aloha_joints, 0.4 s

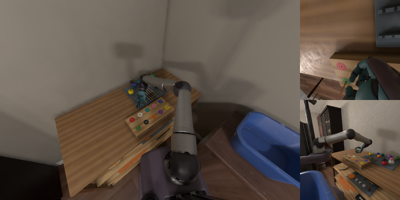R joints 16 78 58 58 -20 101 47, 482 183 130, -94 33 -3, 6 7 -100, 1, tips 18 35 106, 18 59 108, 6 43 74, -10 40 66, -21 39 60. Torso joints 639. Base. Head -8 50. Camera 19 143 760, 63 -9 -77, -14 -99 0
[0.275, 1.365, 1.018, 1.013, -0.350, 1.765, 0.826, 0.01, 0.018, 0.035, 0.106, 0.018, 0.059, 0.108, 0.006, 0.043, 0.074, -0.010, 0.040, 0.066, -0.021, 0.039, 0.060, 0.639, 0.000, 0.000, 0.000, -0.142, 0.876]

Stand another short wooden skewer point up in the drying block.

[0.269, 1.435, 1.140, 0.890, -0.472, 1.784, 0.348, 0.01, 0.018, 0.035, 0.106, 0.018, 0.059, 0.108, 0.006, 0.044, 0.075, -0.010, 0.040, 0.066, -0.021, 0.040, 0.059, 0.638, 0.000, 0.000, 0.000, -0.142, 0.876]
